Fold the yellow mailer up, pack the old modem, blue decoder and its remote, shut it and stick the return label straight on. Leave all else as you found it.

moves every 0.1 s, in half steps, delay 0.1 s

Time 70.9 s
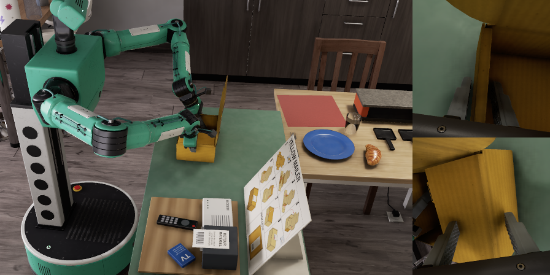C535 R501786639513584552494553416060e437711541 L513799691550586492485500401026e473727783

R506510503467506493500
R506512500469504492500
R508512500473504490500e524478538
R510514499476504490500e523494531
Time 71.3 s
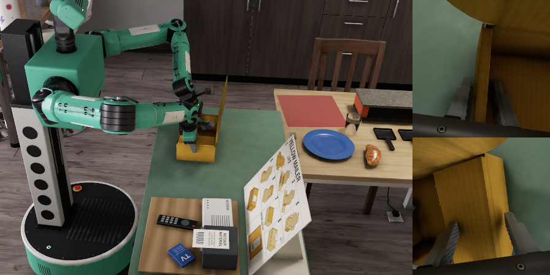C535 R502788639520593531493533406061e442698552 L513799691550586492485500401026e473727783

R510514499476504490500e523494531
R510512499475504489500e524500530
R508512500476504487500e524498532
R510514499477502486500e523494534
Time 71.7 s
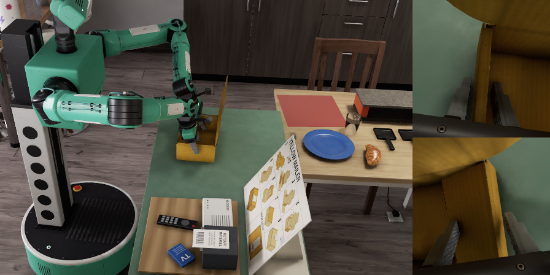C535 R504790639529595514492517402061e447697558 L513799691550586492485500401026e473727783

R513518496480502483500e521504527
R516518493484502482500e518522516
R516518493484500482500e517526511
R513514493487500484500
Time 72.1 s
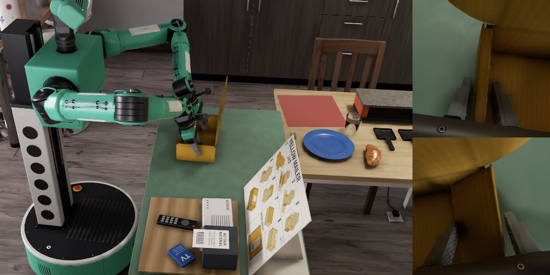C535 R507794638541591501492504400061e451698563 L513799691550586492485500401026e473727783

hold
hold
hold
R507508487499500490460
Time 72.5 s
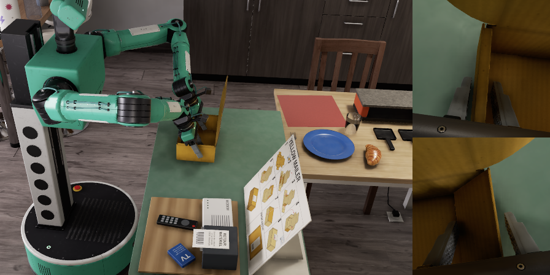C535 R508795637546589497493501400061e453700564 L513799691550586492485500401026e473727783

R514516477497500483460e499532482
R508516480499500487460e497538477
R503510483497502494469e499530484
R501504487e499518490
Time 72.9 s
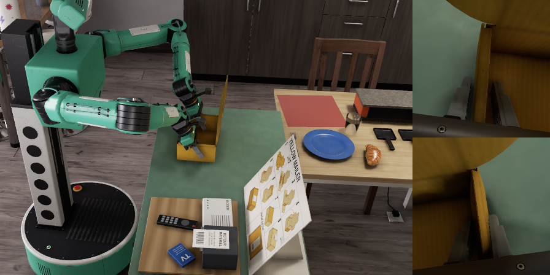C535 R510798634553585497493501400014e452705561 L513799691550586492485500401026e473727783

R501504496e500510494 L503520503499500493500
Re501504499
R501502496500500500500
hold
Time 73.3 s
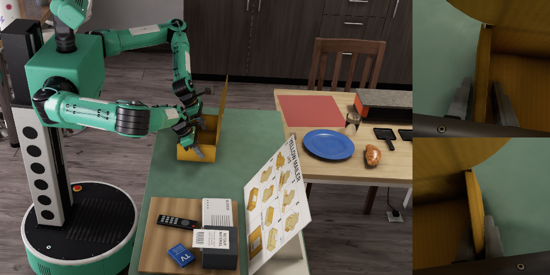C535 R510798634553585496492500400009e452707560 L513799691550586492485499401026e473727783

hold
R501514499500500500505
R501524499
R501532499
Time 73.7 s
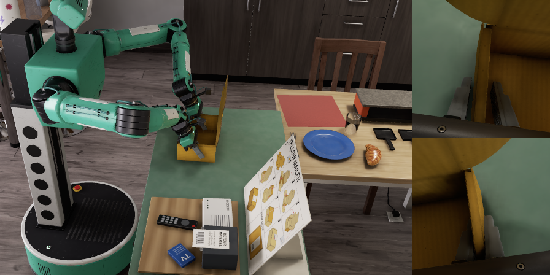C535 R510798634553585496492500400009e452707560 L513799691550586492485499401026e473727783

R501538499
R501542499
R501546499
R501544499
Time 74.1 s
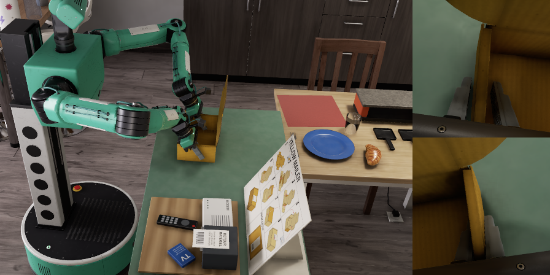C535 R510800634553585495492500400010e453708560 L513799691550586492485499401026e473727783

R503540497501500499505
hold
hold
R504538499
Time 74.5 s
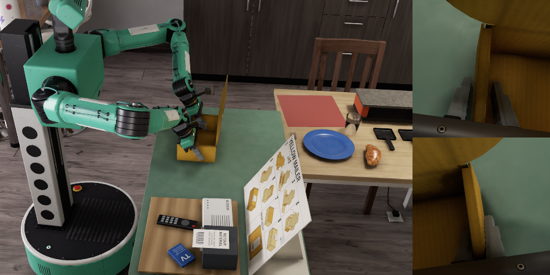C535 R509800634551586496492500400010e453709560 L513799691550586492485499401026e473727783

hold
hold
R504540496500498494540 L504528507500492494540
R504542493500498494540 L507534510500486494540
R504542493500500494540 L506536508500490494538
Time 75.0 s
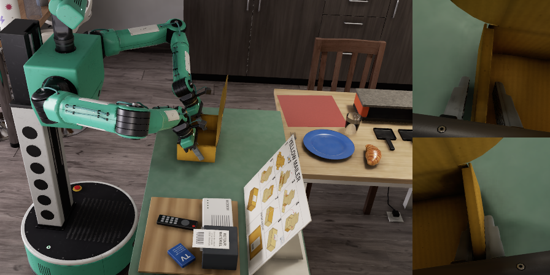C535 R509800634551586496492500400009e453709560 L513799691550586493487499401032e474727783

R504532493500500494540e504516501 L506528506501496496500
R499494493500500503540e493486496 L497490506503498506500
R490454493499500513540e484462496 L492446506503498514500
R482422499500500520538 L480416503501500521500
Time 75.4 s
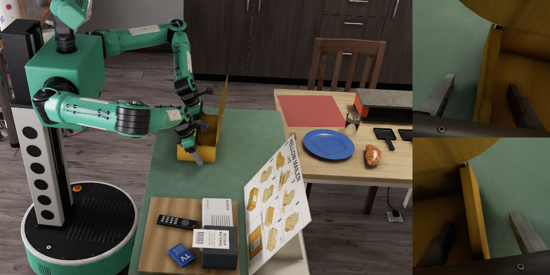C535 R509800633544590496492500400083e452707560 L513798692544590496492500400070e474727782

R469414503503500528500 L466414503501500530500e494452503
R467430501504498533500 L467428504503502534500e497460497
R472442497504496533500 L476438504503506534500e497468497
R477458480500484525500 L486454509499518524500
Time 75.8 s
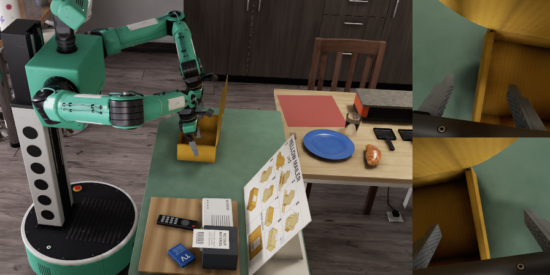C535 R503783633524597498493500400110e447698558 L507781693523597497491500400070e472717783

R482476462499472516500 L492468514497530511500
R484488451499468510500 L493478518494534503500
R486494446497466506500 L496486518493536499500
R489498446497464503500e470510465 L500488520492536497500
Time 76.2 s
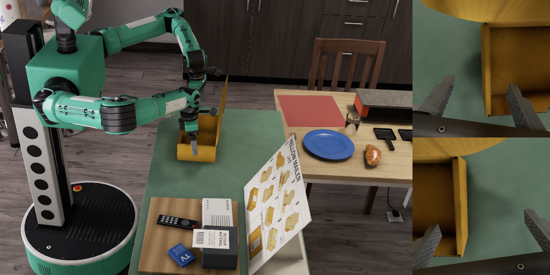C535 R500778624512599501513499401110e442698552 L506774696514599491469496405070e469715788

R489498446497464503500e469508466 L501488518492536497500
R489498446497464503500e469512466 L500488520493536499500
R490498445496464501500 L499486518493536499500
R491498443496466501500 L499486518492534497500
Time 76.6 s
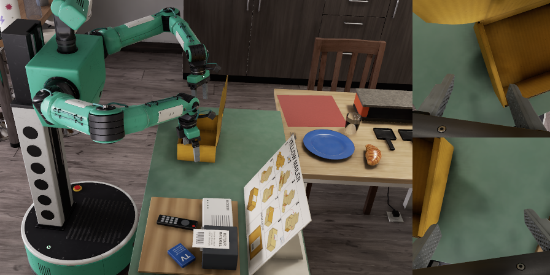C535 R498778612510599502541498409110e434700543 L506771700512598481444491418070e465717796

R493498445497466503500 L499486518492534497500
R497500443497464503500 L499488518493536499500
R504500442497464503500 L500488520494536497500
R513502439497464503500e483510486 L500486520493536496500e487504518
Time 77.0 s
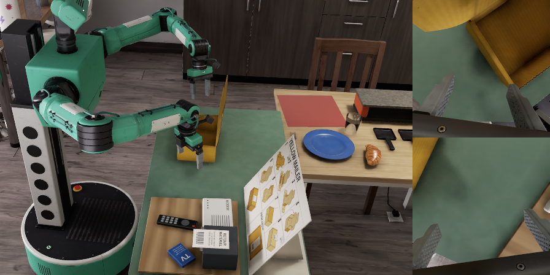C535 R497778599508600503564497423110e427703536 L506768704507596473423488437070e461720802

R521502436497464503500e489510489 L497486520492536497500
R528502435496466501500e496512493 L497486520493536499500
R535506433496466501500e503514497 L497486520493536499500
R538506433497464503500e507512501 L497486520492536497500
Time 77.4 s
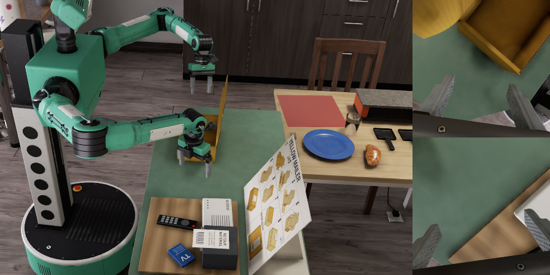C535 R502778587505600503580497440110e424706533 L506766708502594467410487458070e458721806

R539506432497464503500 L497486520492536497500
R539506432496464501500 L497486523493536499500
R539504432497464500500 L497486523493536499500
R541504433497464500500 L497486520492534497500
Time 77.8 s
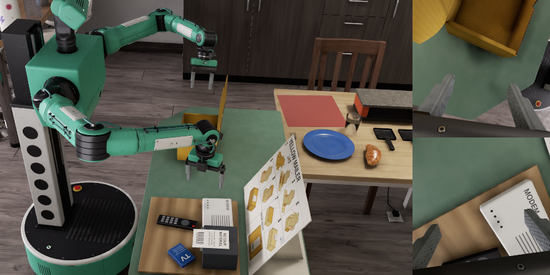C535 R512780570502600502595499468110e426709533 L506762713492592462401487489070e455723808

R539506432496464501500e528510517 L497486520493532499500
R539504432496464501500e531508520 L497492514496520499500
R537504438496468501500e531512520
R521502462497480500500 L497498500
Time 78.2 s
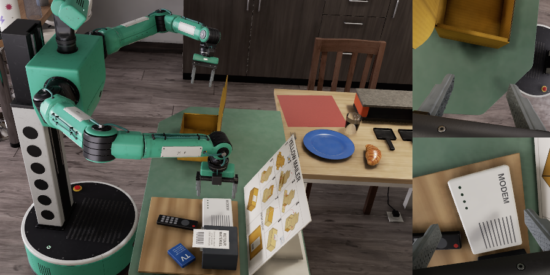C535 R521781555500600501600500495110e430712536 L506760717486591460401489508070e454725809

hold
hold
hold
hold
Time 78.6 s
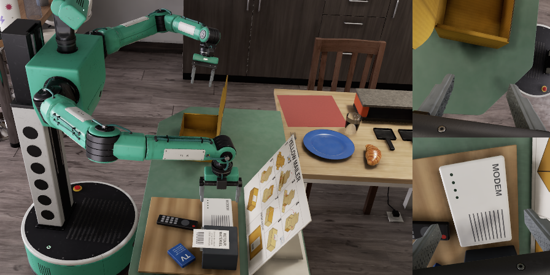C535 R523782552500600500600500501110e432713537 L506760716486591460401489508070e454724810

hold
L499500501
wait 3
R496540496500502508500
R496578493500502517500
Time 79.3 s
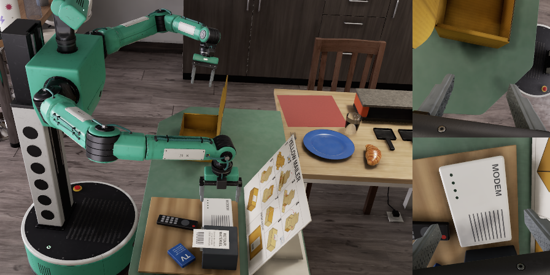C535 R523782552500600500600500501110e432713537 L506760716486591460401489508070e454724810

R497576494500502514500
R497546500e518520513 L499500501500502500500
R490518501e503504503 L496498501
R484504501500500497500
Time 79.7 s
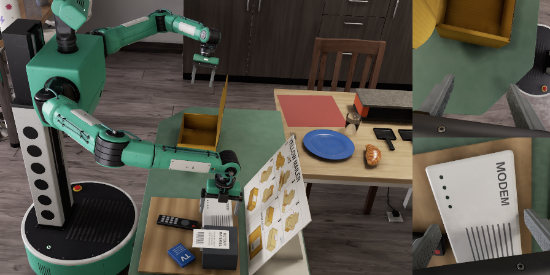C535 R523796550491600500600509499110e437719540 L506761716486591460401488508070e454724810

R490506501500500489500
R497514500500500483500
R501518501500500489500
R503516500
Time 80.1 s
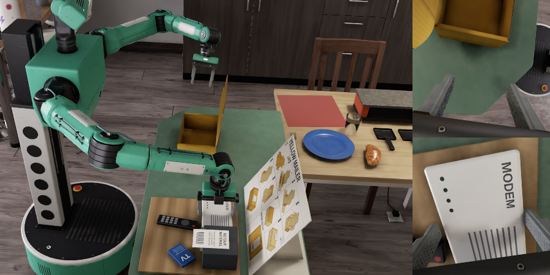C535 R521799551498600500600502499110e433719536 L506761717486591460401489508070e454725809

R501508501
R499502501
hold
hold
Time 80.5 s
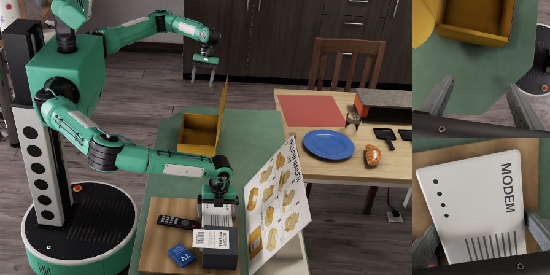C535 R522801551500600500600500499110e433721536 L506761717486591460401488508070e454725809

hold
hold
R497498500
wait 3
R497496500500500500460
R497496500500500500460
R499498501500500500460
